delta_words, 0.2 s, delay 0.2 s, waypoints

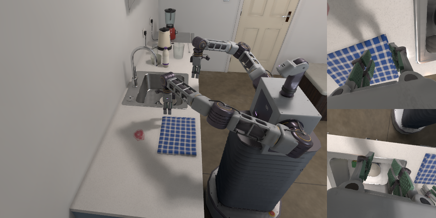R 238 727 1291, 1 100 1, -29 1 -96, 49. L 27 837 1014, 2 100 -1, 12 1 99, 50. Camera 1844, 0 64 77, 100 0 0

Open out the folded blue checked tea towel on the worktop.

R right 0 tipaway 0 L left 5 down 14 near 5 ccw 1 tipleft 1
